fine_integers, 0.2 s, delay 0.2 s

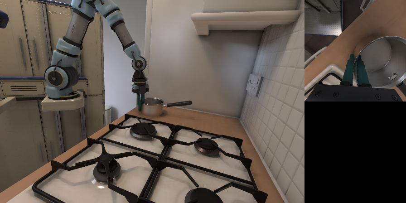R 533 -275 24, 9 0 -100, 100 -2 9, 8. Camera 266 -967 298, 41 86 -29, 91 -41 7
53312,-27521,2352,22033,21539,957,764

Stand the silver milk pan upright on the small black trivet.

53185,-27663,3574,21995,21519,988,24
